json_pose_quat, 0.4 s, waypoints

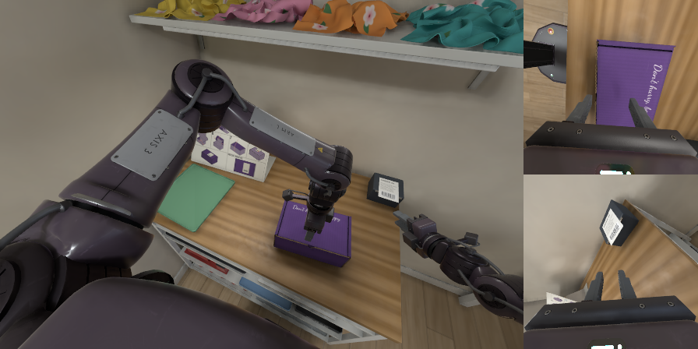R 616 -239 153, 77 40 -50, -26 -52 -81, 27. L 459 19 158, 0 -1 -100, 99 12 0, 67. Base. Camera 127 32 730, 61 29 -74, 43 -90 0
{"right": {"position": [0.616, -0.239, 0.153], "rotation": [0.375, -0.808, 0.314, -0.329], "gripper": 0.027}, "left": {"position": [0.459, 0.019, 0.158], "rotation": [0.003, 0.665, 0.747, -0.002], "gripper": 0.067}, "base": [0.000, 0.000, 0.000]}

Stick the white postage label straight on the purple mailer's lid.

{"right": {"position": [0.653, -0.248, 0.145], "rotation": [0.456, -0.709, 0.400, -0.359]}, "left": {"position": [0.532, 0.020, 0.199], "rotation": [0.002, 0.665, 0.747, -0.002], "gripper": 0.013}}
